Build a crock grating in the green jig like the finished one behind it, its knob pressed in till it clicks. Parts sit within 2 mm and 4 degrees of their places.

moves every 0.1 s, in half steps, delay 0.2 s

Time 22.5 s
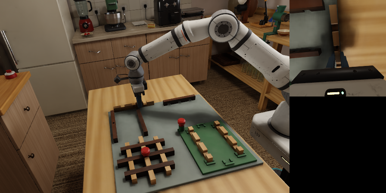C531 R481632455500600500477500597016e565541433

hold
R500480500
R503458499
R512428489500496500500
R527416476500488500500
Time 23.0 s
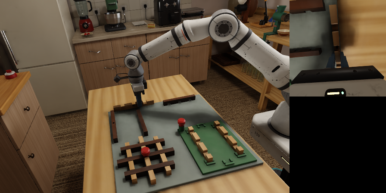C531 R481628455500600500477500597016e566539432

R553428451500470500500
R575456429500450500500
R588480418500438500500
R593492416498434499500
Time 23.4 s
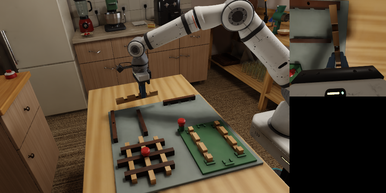C531 R491614445500600500457499590016e577527427

R593498416499434497500
R593500416501434498500
R593500416500434500500
R593498416498434499500
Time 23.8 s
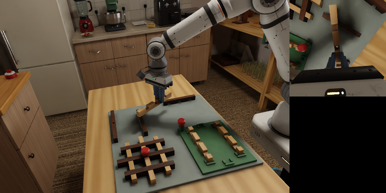C531 R511614427500600501420499560016e594516418

R593498416499432497500
R591502415501432498500
R591506415500434500500
R590512417498438499500
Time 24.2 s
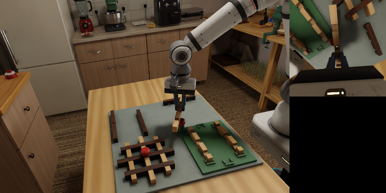C531 R528614412500600501402500520016e606510414

R581528424498452499500
R568542437498468499500
R543544460499484497500
R519536483
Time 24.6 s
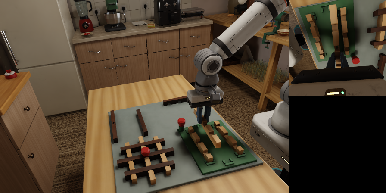C531 R546618395499600501402499480016e620507410

R504522495
hold
hold
hold
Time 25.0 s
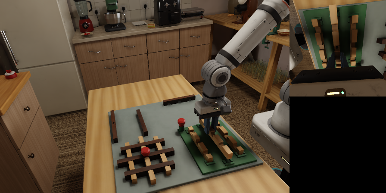C531 R550625391500600500403500476016e619507408

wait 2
R499510502
R497520501
R497522501
R500516500
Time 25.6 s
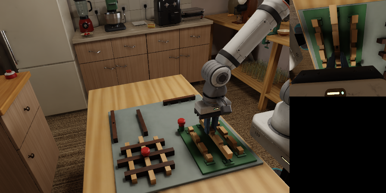C531 R550625391500600500403500476016e618507408

R502512501
R501512498
hold
hold
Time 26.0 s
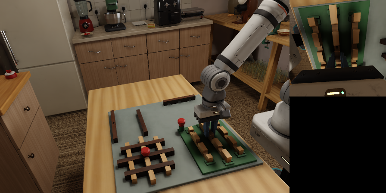C531 R550629391500600501403500476016e615508408

hold
R500502500500498500513
hold
hold
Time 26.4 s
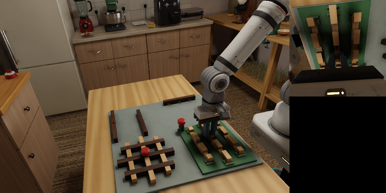C531 R550630391500600500403500476016e615508407

hold
R502498501
hold
hold
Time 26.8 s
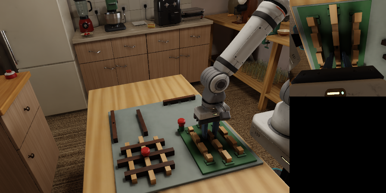C531 R550630391500600500403500475029e614508407

hold
R500478500500500500504
R497454501
R489432507
R472430514
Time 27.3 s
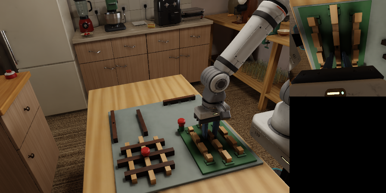C531 R550627391500600500403500475029e618507408

R436454533
R402484551
R381500562
R380502564
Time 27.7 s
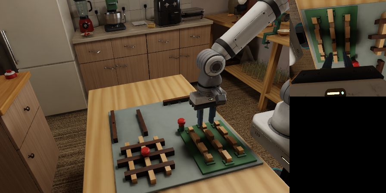C531 R541616396500600500403500475033e614508410

R380500564
R378502564
R378504564
R380508564
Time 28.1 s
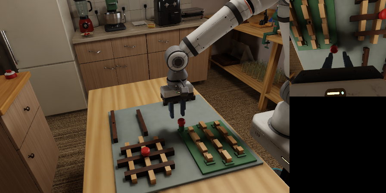C531 R515615410501600499403501475033e594515413

R386516560501500503500
R399526554
R430532537
R461532520
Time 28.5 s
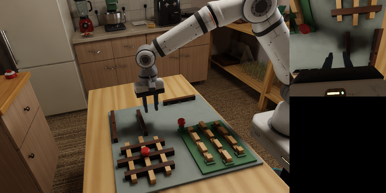C531 R494617421501600500403501475033e579525417

R487518506
R497506501
hold
hold
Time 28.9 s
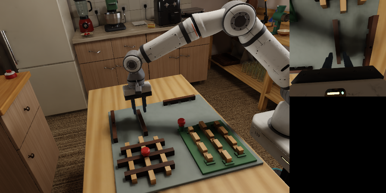C531 R484623427500600500403500475033e570533419

R500522500
R499542502
R499548504
R499536502
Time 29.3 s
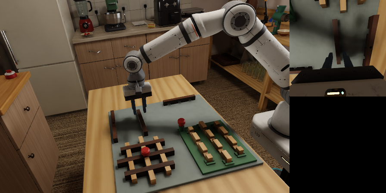C531 R484626427500600500403500475033e569534419

R502518501
hold
R500500500
R500500500500502500468
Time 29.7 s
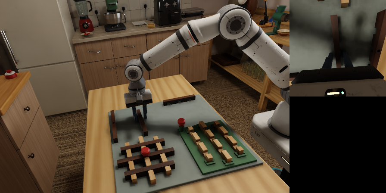C531 R483632427500600500403500475033e567535420

hold
hold
hold
hold
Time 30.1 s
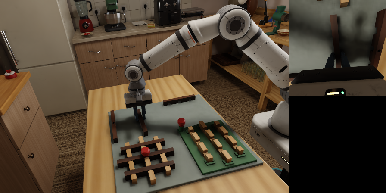C531 R483632427500600500403500476016e567536420

hold
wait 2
R503480499
R506460496
R522434484500504500500
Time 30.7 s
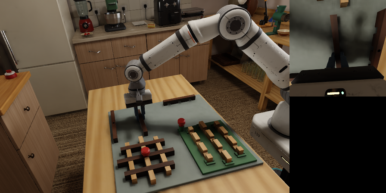C531 R483632427500600500403500476015e567536420

R542422470500512500500
R570430452500530500500
R589452440500548500500
R595476433500560500500
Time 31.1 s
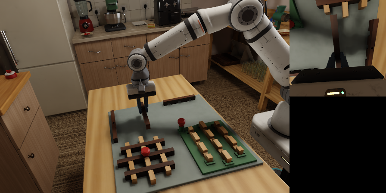C531 R492617421499600500401499487015e578525417

R598490432500566500500
R598496432499566497500
R599498433499566497500
R599500433498566499500
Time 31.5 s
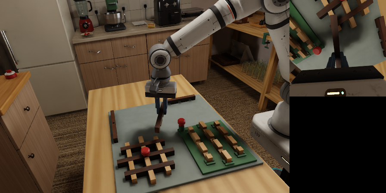C531 R512614407499600501405499532015e596515411

R600500431500566500500
R598498430500566500500
R598500430498566499500
R598502432498566499500
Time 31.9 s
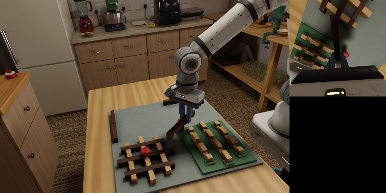C531 R533614392499600501431498572015e612509408

R598506432498564499500
R592514437499552497500
R581522443499536497500
R554528461498518499500
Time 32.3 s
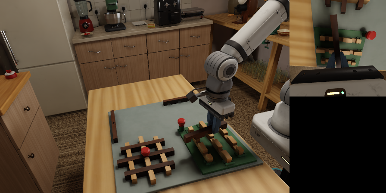C531 R554616378499600501468499595015e625506408

R526528479
R509518493
R503506497501500498500
hold
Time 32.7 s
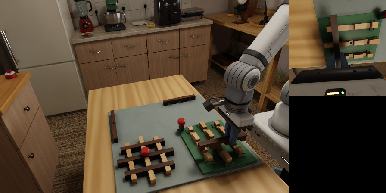C531 R561621373499600500476500597015e626506407

R498498499500500500500
hold
R500500500
R500506500
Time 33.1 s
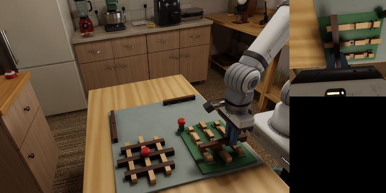C531 R561621373500600500476500597015e626506407

R500516500
R500522500
R500520500
R500518500
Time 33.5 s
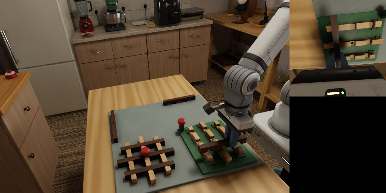C531 R561623373500600500476500597015e625506406

R500516500
R499516502
R499516502
R500518500
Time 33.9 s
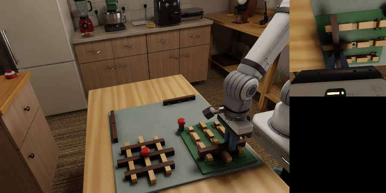C531 R561627373500600500476500597015e622507404

R500518500
R498514499
hold
hold
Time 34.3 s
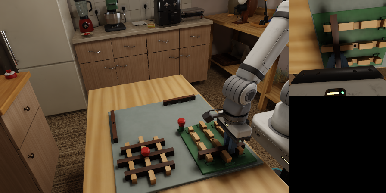C531 R561630373500600500476500597016e620507403

R500504500499500502513
hold
hold
hold
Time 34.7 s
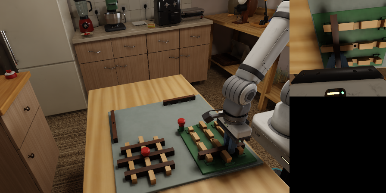C531 R561630373500600500476500597016e620507403

hold
hold
hold
hold
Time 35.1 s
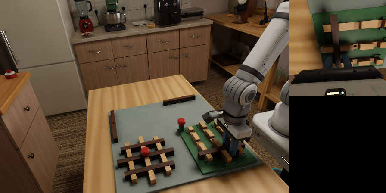C531 R561631373499600500476500597029e620507403

R500480500500500500504
R500458500
R499436504
R497428516
R487446550
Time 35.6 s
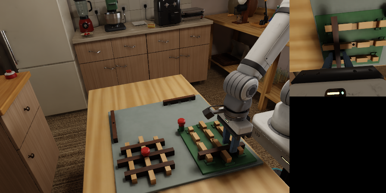C531 R561623373499600500476500597033e625506406

R476474589
R468494612
R467500620
R468500622
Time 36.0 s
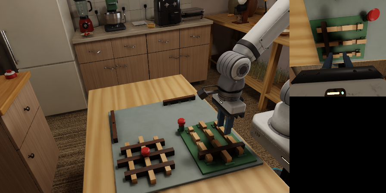C531 R558616386499600500476500597033e630505410

R466502622
R466502622
R466502624
R468502624
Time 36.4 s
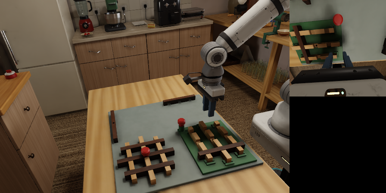C531 R550616414500600499476501597033e627505414

R466502624
R466504622
R466508622
R469518614
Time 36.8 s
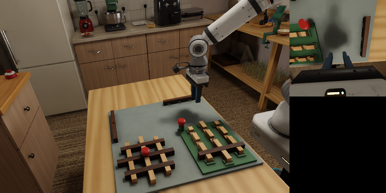C531 R544616436500600499476501597033e621506418

R474528601
R483532568
R489530537
R495518513
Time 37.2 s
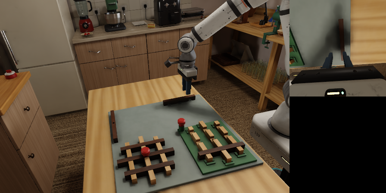C531 R538620459500600499476501597033e608511428

hold
hold
hold
R501512498501500498500
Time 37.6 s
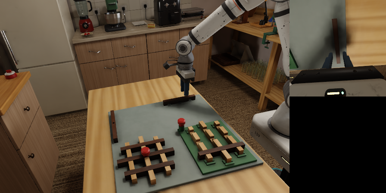C531 R537623461500600500476500597033e606511429

R501526498
R501536498
R502538501
R502532501
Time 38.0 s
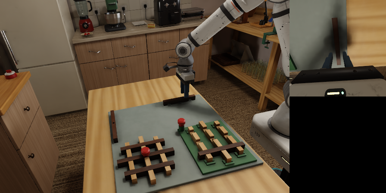C531 R537626461500600500476500597033e605512430

R500522500
hold
hold
R500500500500502500468
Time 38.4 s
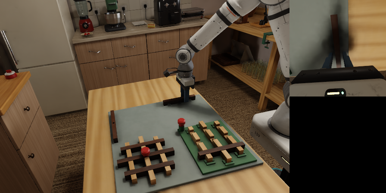C531 R538632461501600500476500597033e601514431

R500500500
R500500500500500500500
hold
hold
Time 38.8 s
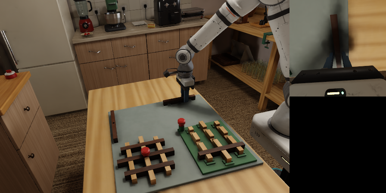C531 R537632461501600500477500597018e601514431

hold
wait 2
R500480500
R501456498
R505428480
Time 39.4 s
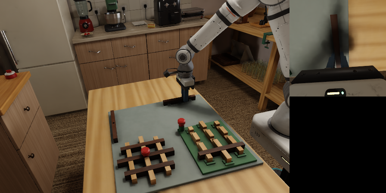C531 R538632461501600500477500597015e601514431

R511412457
R522420425
R528442400
R531470386
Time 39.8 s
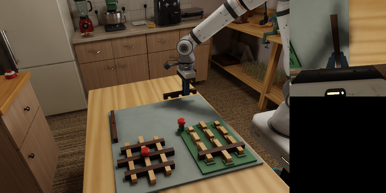C531 R539617455500600501477499597015e613508424

R535486381
R536496379
R536500379
R534502378
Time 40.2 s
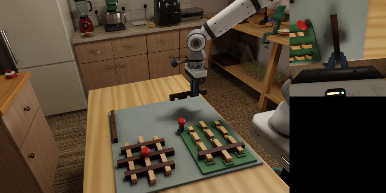C531 R546611431500600501477499597015e626506416

R532504382
R528524402
R520544429
R511550462
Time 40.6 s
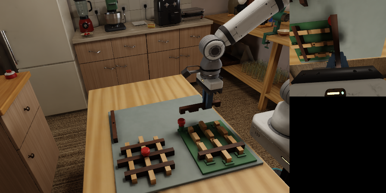C531 R553611406500600501477499597015e631505413

R503540486
R500524500
R499508502
hold
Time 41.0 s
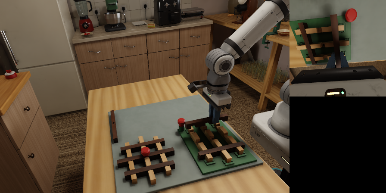C531 R555620399501600500477500597015e627505412

hold
R503510499500498500500
R503520499
R502522501
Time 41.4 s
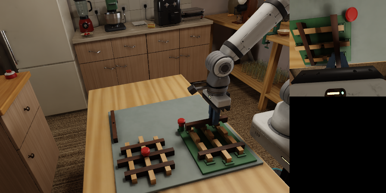C531 R555621400500600500477500597015e626505411

R500518500
R500516500
R500516500
R500518500
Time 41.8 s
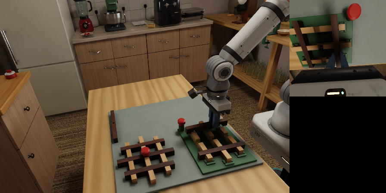C531 R555625400501600500476500597015e624506411

R502518501
R502516501
R500512500
R500508500
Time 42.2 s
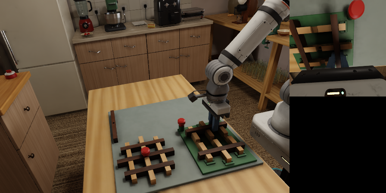C531 R555629400500600500476500597016e620506410

hold
hold
R500504500500500500513
hold
hold
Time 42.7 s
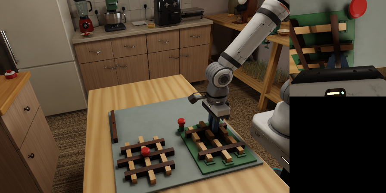C531 R555630400500600500476500597015e620507410

hold
hold
hold
R500480500500500500504
R500458500
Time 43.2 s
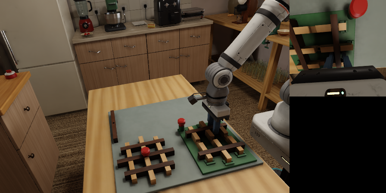C531 R555630400500600500476500597028e619507410

R500430500
R493416502
R461434503500510500500
R425464508500522500500
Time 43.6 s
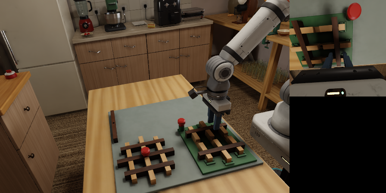C531 R555620400500600500476500597032e629505412

R392490511500538500500
R381498514500554500500
R379500513500562500500
R377502512500566500500
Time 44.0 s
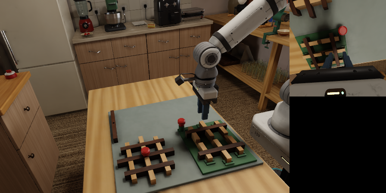C531 R541613401500600500491500600032e620506411

R376502514500566500500
R376502514501564503500
R376502514501564503500
R377500512501564503500
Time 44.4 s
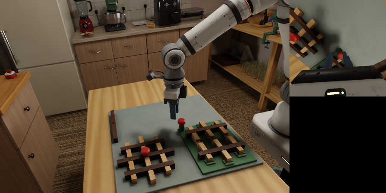C531 R512613404501600500543500590032e593516410

R375502512499566502500
R377504512499566502500
R379508513500564500500
R379514513502560501500
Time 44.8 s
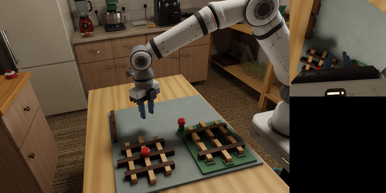C531 R486613407501600500579500561032e572531411

R388528512501546503500
R408540510501530503500
R443540506499514502500
R474534502
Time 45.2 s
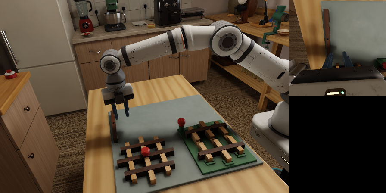C531 R462617410501600500596499526032e552555412

R493518502
R497506501
hold
hold
